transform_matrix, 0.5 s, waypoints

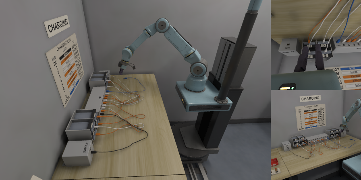R 657 -144 137, 36 8 -93, -24 97 -1, 21. Base. Camera 555 1024 707, -1 -84 -54, -100 3 -2
matrix: -0.902 -0.235 0.363 0.657 -0.223 0.972 0.077 -0.144 -0.371 -0.012 -0.928 0.137; gripper: 0.021
base: 0.000 0.000 0.000

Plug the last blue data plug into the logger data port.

matrix: -0.826 -0.456 0.332 0.589 -0.425 0.890 0.166 -0.294 -0.371 -0.004 -0.929 0.125
